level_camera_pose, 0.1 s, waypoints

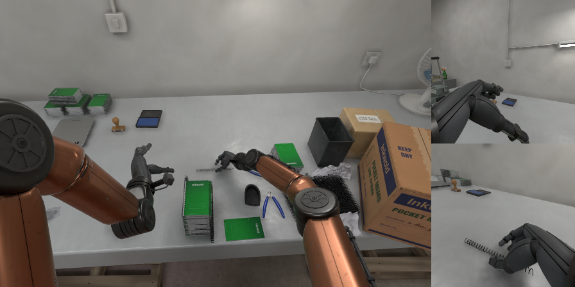R 6 734 647, -64 76 -5, -6 1 100, 15, tips 12 20 105, 13 58 105, 5 37 63, -9 34 56. L -160 494 466, 41 49 77, 71 37 -61, 81, tips 13 10 103, 18 -89 104, 3 -89 105, -11 -90 102. Camera 759, 0 68 73, 100 0 0
R502683412436576495494501600015t500500500i500500500m500500500r500500500 L460623366541549577571537439081t500500500i500500500m500500500r500500500

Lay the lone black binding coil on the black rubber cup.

R501687412436577497496501600015
